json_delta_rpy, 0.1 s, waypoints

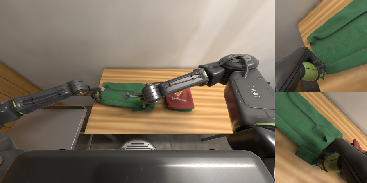R 345 -36 89, -24 0 -97, 97 2 -24, 0, tips 14 44 124, 22 48 125, 3 53 126, -13 47 122, -27 49 109. L 415 265 43, -22 0 -98, -98 -1 22, 0, tips 15 -40 125, 21 -53 126, 4 -49 125, -12 -47 122, -28 -49 110. Base. Head 0 55. Camera 95 2 600, 57 0 -82, 0 -100 0

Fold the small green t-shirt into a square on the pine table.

{"right": {"position": {"x": 26.1, "y": -0.1, "z": 13.8}, "rotation": {"roll": 0.0, "pitch": -0.1, "yaw": 0.0}, "grip": 0.01, "thumb": {"thumb_x": 4.6, "thumb_y": 28.5, "thumb_z": -14.6}, "index": {"index_x": -2.7, "index_y": -14.4, "index_z": -7.6}, "middle": {"middle_x": 1.9, "middle_y": -10.2, "middle_z": -5.2}, "ring": {"ring_x": 0.0, "ring_y": -0.1, "ring_z": 0.0}, "little": {"little_x": 0.2, "little_y": 0.6, "little_z": 0.0}}, "left": {"position": {"x": 7.0, "y": 0.0, "z": 4.8}, "rotation": {"roll": 0.2, "pitch": 4.7, "yaw": 0.0}, "thumb": {"thumb_x": 3.8, "thumb_y": -32.6, "thumb_z": -15.9}, "index": {"index_x": -1.9, "index_y": 20.9, "index_z": -9.3}, "middle": {"middle_x": 1.3, "middle_y": 6.4, "middle_z": -3.5}, "ring": {"ring_x": 0.0, "ring_y": -0.5, "ring_z": -0.1}, "little": {"little_x": 0.9, "little_y": -0.8, "little_z": -0.1}}, "base": {"forward": -0.6, "left": 0.1, "turn_left": 0.0}, "head": {"pan": 0.2, "tilt": -0.1}}
